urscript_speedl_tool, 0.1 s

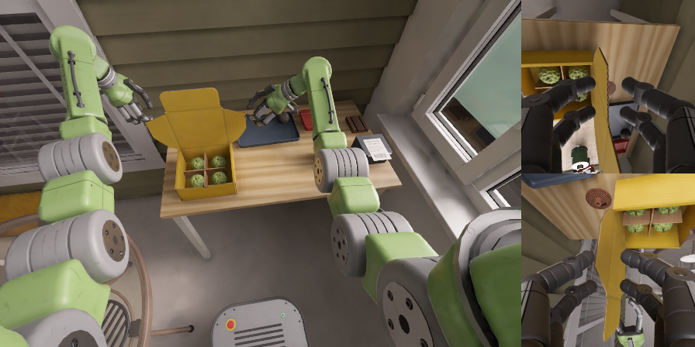R -27 540 625, -72 68 14, -8 12 -99, 27, tips 18 -22 147, 18 21 147, -18 21 146, -18 -21 146. L -385 507 590, 17 95 25, -18 -22 96, 27, tips 18 21 146, 18 -21 146, -18 -22 147, -18 22 147. Base. Camera 801, 0 83 56, 100 0 0

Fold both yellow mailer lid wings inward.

speedl(in_tool([0.006, -0.018, 0.017, -0.01, -0.05, -0.06]), a=5) # right
rq_move(201) # right
set_thumb([0.000, 0.000, 0.000]) # right
set_index([0.000, 0.000, 0.000]) # right
set_middle([0.000, 0.000, 0.000]) # right
set_ring([0.000, 0.000, 0.000]) # right
speedl(in_tool([0.001, 0.006, 0.005, 0.00, 0.00, 0.00]), a=5) # left
rq_move(201) # left
set_thumb([0.000, 0.000, 0.000]) # left
set_index([0.000, 0.000, 0.000]) # left
set_middle([0.000, 0.000, 0.000]) # left
set_ring([0.000, 0.000, 0.000]) # left
set_base([0.000, 0.000, 0.00])
